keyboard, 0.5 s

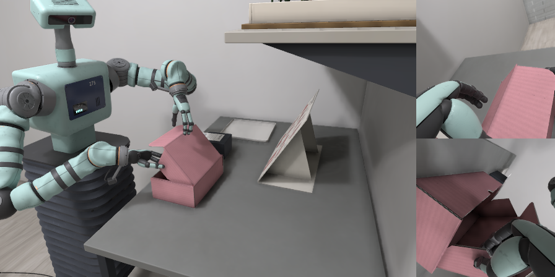R -161 448 852, 89 24 -39, 40 0 92, 0, tips 13 34 103, 17 42 104, 3 43 103. L -110 361 964, -16 99 -2, -58 -8 81, 70, tips 13 2 104, 18 -80 105, 3 -80 105. Base. Camera 578, -1 39 92, 100 3 0

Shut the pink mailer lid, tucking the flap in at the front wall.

L> a11 f25 s13 q2 j3 x1
